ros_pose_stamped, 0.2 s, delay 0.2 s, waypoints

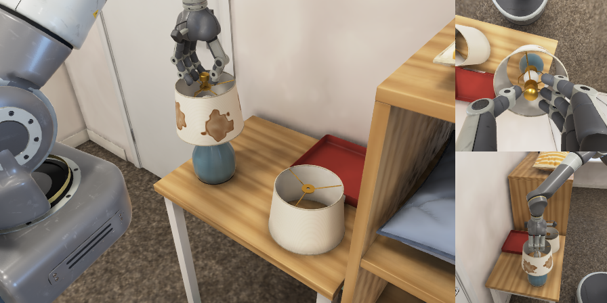R 660 151 337, 0 0 -100, -1 100 0, 36, tips 0 -31 176, 30 27 178, 0 29 178, -30 28 178. Camera -106 -438 786, 66 46 -59, 53 -85 -7
pose: {position: {x: 0.6603, y: 0.1511, z: 0.3373}, orientation: {x: -0.003, y: 1.000, z: -0.002, w: 0.001}}
gripper: {position: 0.0363}
thumb: {thumb_x: 0.0000, thumb_y: -0.0309, thumb_z: 0.1764}
index: {index_x: 0.0303, index_y: 0.0275, index_z: 0.1776}
middle: {middle_x: 0.0000, middle_y: 0.0287, middle_z: 0.1785}
ring: {ring_x: -0.0303, ring_y: 0.0279, ring_z: 0.1780}

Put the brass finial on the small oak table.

pose: {position: {x: 0.6605, y: 0.1507, z: 0.3373}, orientation: {x: -0.004, y: 1.000, z: -0.002, w: 0.001}}
gripper: {position: 0.0304}
thumb: {thumb_x: 0.0000, thumb_y: -0.0269, thumb_z: 0.1754}
index: {index_x: 0.0303, index_y: 0.0257, index_z: 0.1777}
middle: {middle_x: 0.0000, middle_y: 0.0247, middle_z: 0.1775}
ring: {ring_x: -0.0303, ring_y: 0.0249, ring_z: 0.1780}
